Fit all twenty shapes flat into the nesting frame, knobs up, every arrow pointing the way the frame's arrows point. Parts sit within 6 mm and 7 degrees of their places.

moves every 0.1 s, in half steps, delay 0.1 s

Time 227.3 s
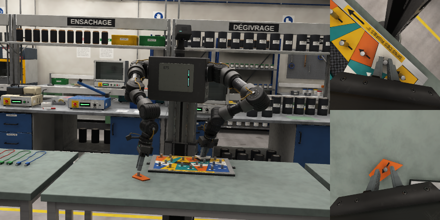C508 R468637679479598496479500598028e456545730 L556638759481591536589500545012e617547705

R500524500 L498510498500498500500
R500530500 L498514500
R498526500 L500514500
R500522500498500500500 L500512500
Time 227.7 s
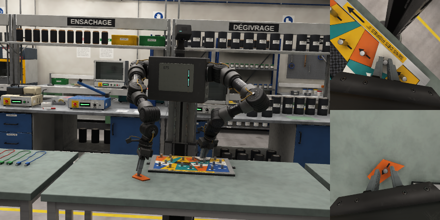C508 R467642679479598496479500598028e459547731 L556640759481591536589500546012e617548705

R500518500 L500510500
R500510500
hold
hold
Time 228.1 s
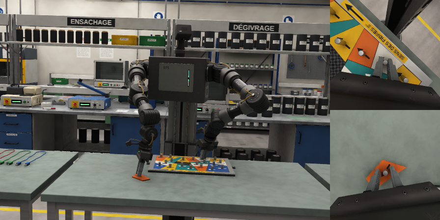C508 R468645679480598495479500598028e461550732 L556642758481591536589500546012e617549706

hold
R500500502500500500472 L500500500500500500516
hold
R498500500
hold
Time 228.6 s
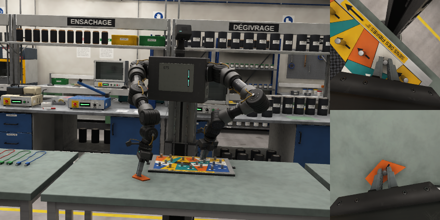C508 R468645679479598495479500598013e461550732 L556642758481591536589500546019e617549706

hold
hold
R500484500 L500482500
R500452500 L500452500
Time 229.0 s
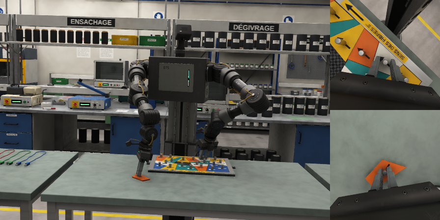C508 R467645679479598495479500598013e461550732 L556642758481591536589500546028e617549706

R504434503500494500500 L503442496
R508436510500484500500 L506458491498496498500
R519456518502470500500e457458492 L516482481499492494500
R530478526502452500500e463460493 L524496468498488491500
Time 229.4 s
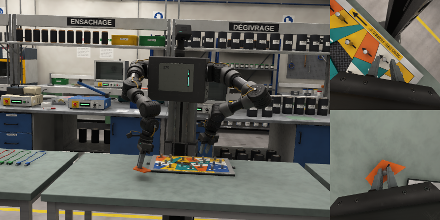C508 R469633680480598493472501596013e452544730 L557633757481592535588500548028e618543704

R539496534502436500500e469464494 L532502457498486491500e538486515
R544502539502428500500e468476498 L537502452496484491500e545486521
R547500543500422498500e472480499 L540500448496482489500e543482518
R547498543500422498500 L538500448494482489500e534478514
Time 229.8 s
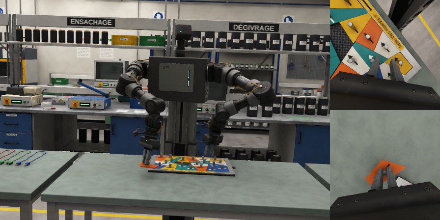C508 R477632687484598486433500574013e446537728 L563633748483594531582496557028e625540707

R547498543500420498500 L538500446494482489500e532478514
R549500542502420500500e486498501 L538502446494482491500e530476514
R549502542502420500500e487500502 L540500446496482491500
R547500541500422500500e496494499 L540500446496482491500
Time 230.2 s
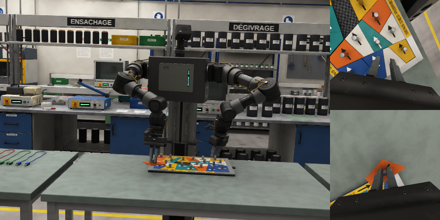C508 R486632695494598480404500527013e442534728 L571633737486596526574493567028e632535710

R547500543500422500500 L540500446494480491500
R549498544500422498500 L540502448494480491500
R549500544500420498500 L538502448494480491500
R549500544500420500500 L538500446494482491500
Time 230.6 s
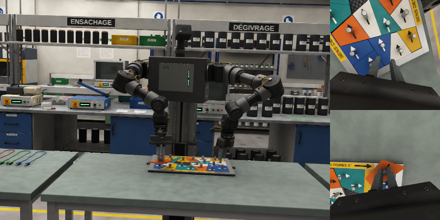C508 R496632704505598480404500473013e441532728 L579633727489597521564491577028e637531712

R547500543500420500500 L538498446493482493500
R547498543502420500500 L540496446493480493500
R549498544502420500500 L540492446493480493500
R549500544500420500500e531484496 L538488446493480493500
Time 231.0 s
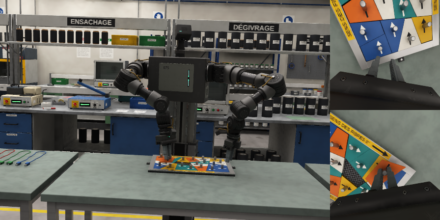C508 R506632712515598486433500426013e444530727 L587633716492599515552491585028e641529715

R547500543500422498500e533484496 L540488448493480493500
R545500543500420498500e531494498 L538488448493482493500
R547500543500420500500e533510500 L538490446493482493500
R547498543500420500500e532520502 L538488446491480494500
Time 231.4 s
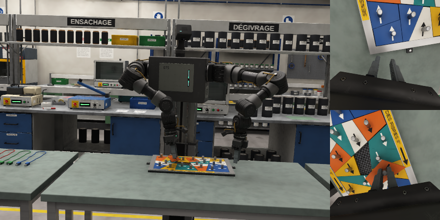C508 R516632721520598496483500402013e450528727 L595630705495599510540493591028e644526717

R547498543502422500500e538520503 L540488446491480494500
R547500545502420500500e540524505 L540488448491480494500
R545500543500424500500e550520505 L538488450493482495500
R538500538500434500500e546520506 L533490455495484495500
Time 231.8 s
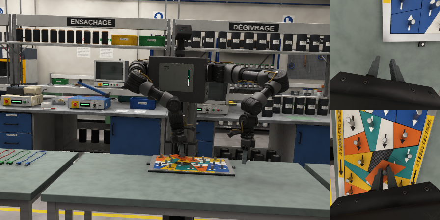C508 R525632730519598508537500407013e458532727 L603628694498600504527497596028e646524719

R529504528500448500500e539520507 L525492464494486497500
R521514520500462500500e531524508 L517494475496490497500
R510524510500478500500e515534509 L508496487
R505530505e502540511 L503498494
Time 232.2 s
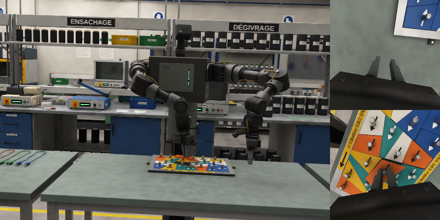C508 R531634735515598514566500425013e466536728 L608627687500600501518499598028e646522719

R500528502e501530508 L500498500498500500500
R498518502
R500510500
L500500500
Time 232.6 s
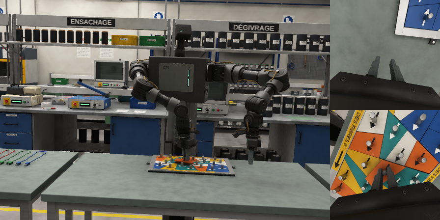C508 R531639735515598514567500426013e467542730 L608627687500600500518500598028e646522719

R500500500
hold
hold
hold
R498504500
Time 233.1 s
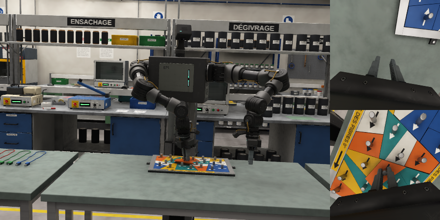C508 R531639735515598514567500426013e467542730 L608627687500600500518500598028e646522719

R498510500500500498500
R498516500
R498516500
R498512500
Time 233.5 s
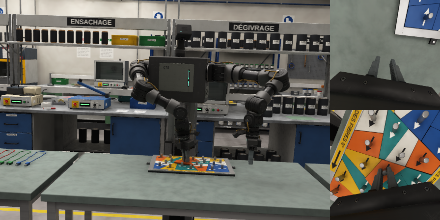C508 R531641735516598514567500426013e466544730 L608627687500600500518500598028e646522719

R500508500
hold
hold
hold
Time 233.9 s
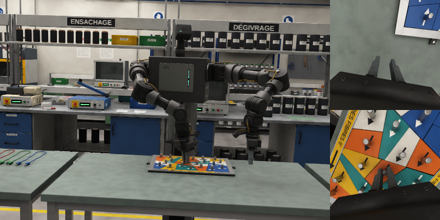C508 R531643735516598514567500426013e467545731 L608627687500600500518500598028e646522719

R500500502498500500515
hold
R498500500500500500500
hold
hold
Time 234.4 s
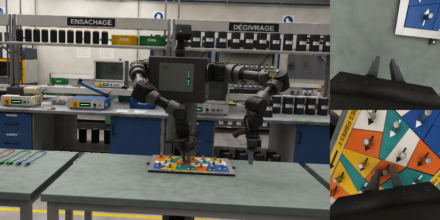C508 R531643735516598514567500426028e467545731 L608627687500600500518500598028e646522719

R500500500
R500484502
R500452502
R492442501500502502500
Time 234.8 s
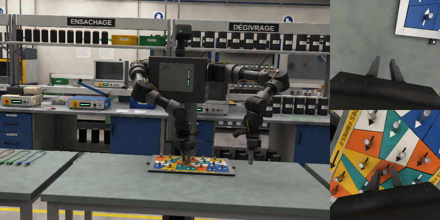C508 R531641735516598514567500426028e466544731 L608627687500600500518500598028e646522719

R480458500500504502500
R457484502499508504500
R430494503497512508500
R408488503496514509500
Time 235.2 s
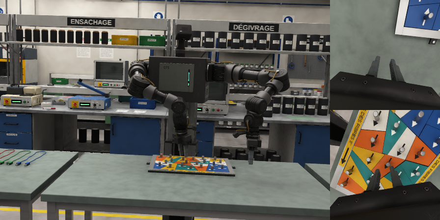C508 R525633735514598512564500423028e462539729 L608627687500600500518500598028e646522719

R396470503494518509500
R391452504494518509500
R389440506494518511500
R389436506496518511500
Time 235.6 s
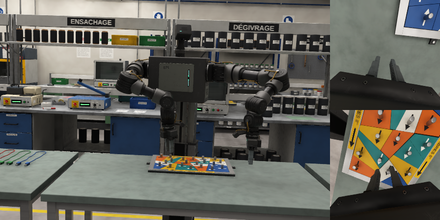C508 R504626736509599507554501416028e445533728 L608627687500600500518500598028e646522719

R389434504494520511500
R394436503494520509500
R406444505494516509500
R426456505497512508500
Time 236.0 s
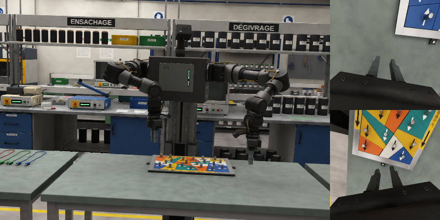C508 R483613737503600502542500409028e428521730 L608627687500600500518500598028e646522719

R449468503499508506500
R471482501500506502500
R488492500
hold
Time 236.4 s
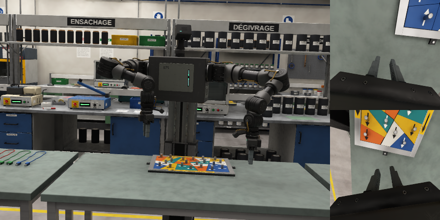C508 R473608738501600500537500407028e418514733 L608627687500600500518500598028e646522719

hold
hold
hold
hold
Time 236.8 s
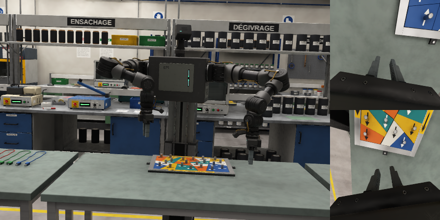C508 R473608738500600500537500407028e418514733 L608627687500600500518500598028e646522719

hold
hold
hold
hold
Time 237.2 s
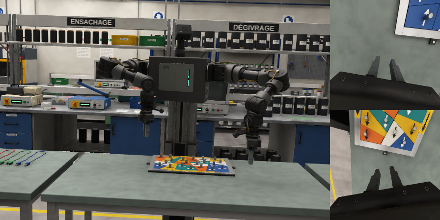C508 R473608738500600500537500407028e418514733 L608627687500600500518500598028e646522719

done
